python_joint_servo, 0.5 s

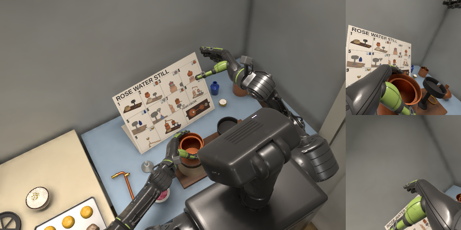R joints 38 27 -9 140 22 -87 101, 494 -159 501, 64 72 -26, 76 -65 8, 96, tips 15 -12 123, 21 106 124, 4 106 125, -13 107 122, -28 104 102. L joints 32 35 -70 109 0 -20 107, 421 -63 169, 0 -87 -50, -98 11 -18, 89, tips 14 10 123, 21 -98 125, 3 -89 127, -13 -95 123, -28 -93 108. Torso joints 467. Base. Camera -158 243 1274, 54 -23 -81, -49 -87 -9
right.servo_j([0.655, 0.464, -0.164, 2.435, 0.379, -1.517, 1.764])
right.gripper.move(0.096)
right.move_thumb(0.015, -0.012, 0.123)
right.move_index(0.021, 0.106, 0.124)
right.move_middle(0.004, 0.106, 0.125)
right.move_ring(-0.013, 0.107, 0.122)
right.move_little(-0.028, 0.104, 0.102)
left.servo_j([0.563, 0.611, -1.222, 1.903, 0.003, -0.357, 1.859])
left.gripper.move(0.089)
left.move_thumb(0.014, 0.010, 0.123)
left.move_index(0.021, -0.098, 0.125)
left.move_middle(0.003, -0.089, 0.127)
left.move_ring(-0.013, -0.095, 0.123)
left.move_little(-0.028, -0.093, 0.108)
torso.move(0.467)
base.move(0.000, 0.000, 0.000)

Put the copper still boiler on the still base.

left.servo_j([0.541, 0.600, -1.214, 1.873, -0.015, -0.333, 1.850])
left.gripper.move(0.074)
left.move_thumb(0.012, -0.029, 0.126)
left.move_index(0.021, -0.075, 0.126)
left.move_middle(0.006, -0.067, 0.122)
left.move_ring(-0.013, -0.088, 0.123)
left.move_little(-0.028, -0.089, 0.109)
